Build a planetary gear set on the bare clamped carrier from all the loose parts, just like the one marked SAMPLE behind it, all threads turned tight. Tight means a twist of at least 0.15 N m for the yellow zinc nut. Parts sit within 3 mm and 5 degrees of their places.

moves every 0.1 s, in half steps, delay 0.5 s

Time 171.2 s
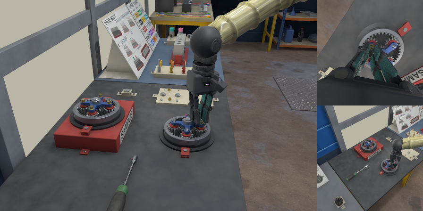C528 R532609438500600500406500466011e632515496

R512498498499602498500e509486495
R512498496499604498500e505484493
R512498493499604498500e504478492
R511498491499604498500e501474489
R508498488499604498500e498476488
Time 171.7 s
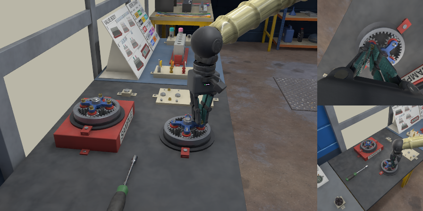C528 R532609439500600500402500481009e633514496

R507498487499604498500e496472485
R504498486497604500500e494468482
R503498485498604501500e489470480
R500498484500604500500e488466479
R496498485497604500500e484464477
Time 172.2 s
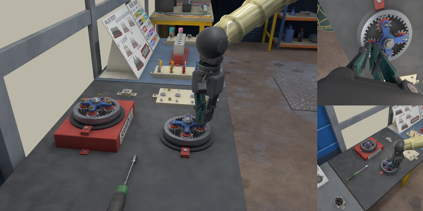C528 R536609438500600500429500570009e634509494

R494498487497604500500e482460474
R492496486497604500500e481460469
R490498487500606500500e478458466
R487498490500608500500e477456465
R487496493498610501500e478452459
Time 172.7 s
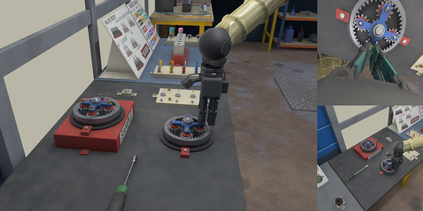C528 R537609434500600501517499598009e632500489

R486496496498610501500e477450455
R486496498500610500500e476450450
R486496501500608500500e475450449
R491496502501572502500e484466464
R497496500501528502500e495484484
